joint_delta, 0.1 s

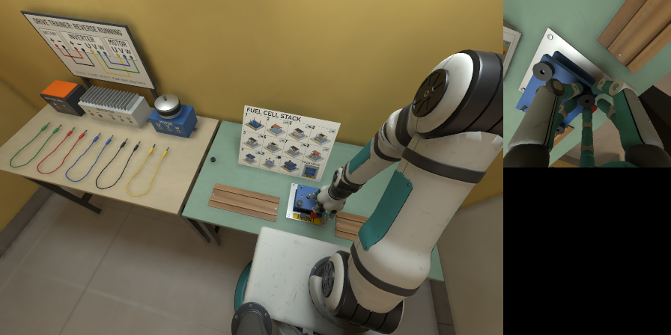R joints 3 28 143 1 9 -168, 367 -13 94, 0 0 -100, -96 27 0, 34, tips 0 -25 147, 24 -8 147, 15 21 147, -14 20 147, -25 -8 147. Torso joints 838. Base. Camera 7 204 909, 50 13 -86, 25 -97 0

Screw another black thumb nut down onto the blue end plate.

R501502499495501512490t500506500i495502500m497495500r503495500l505502500 B500500500
